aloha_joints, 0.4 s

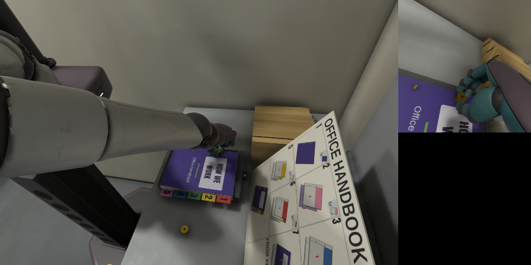R joints 39 77 47 112 103 -9 160, 428 132 61, -1 0 -100, 27 96 0, 11, tips 12 33 124, 24 59 125, 6 57 125, -10 43 56, -22 42 51. Torso joints 804. Base. Camera 535 -267 586, -25 64 -72, 97 22 -13
[0.678, 1.353, 0.814, 1.957, 1.800, -0.158, 2.786, 0.11, 0.012, 0.033, 0.124, 0.024, 0.059, 0.125, 0.006, 0.057, 0.125, -0.010, 0.043, 0.056, -0.022, 0.042, 0.051, 0.804, 0.000, 0.000, 0.000]

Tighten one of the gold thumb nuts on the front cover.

[0.305, 1.098, 0.395, 2.030, 2.153, 0.313, 2.892, 0.00, 0.016, 0.040, 0.122, 0.023, 0.056, 0.123, 0.005, 0.054, 0.124, -0.010, 0.043, 0.056, -0.021, 0.041, 0.051, 0.803, 0.000, 0.000, 0.000]
